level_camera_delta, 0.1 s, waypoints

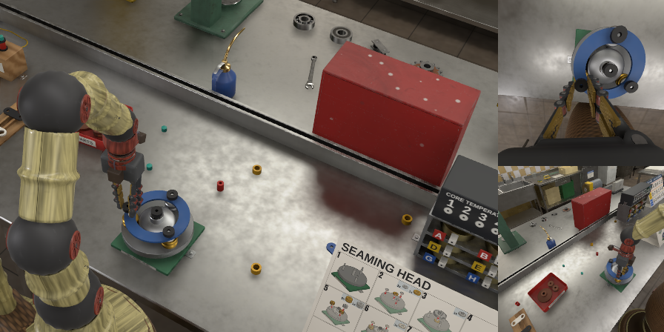R -235 1329 1088, -1 100 0, 93 0 -36, 27. Base. Camera 1467, 4 73 68, 100 -5 0

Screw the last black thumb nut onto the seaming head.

R501504501501501500492 B501500500
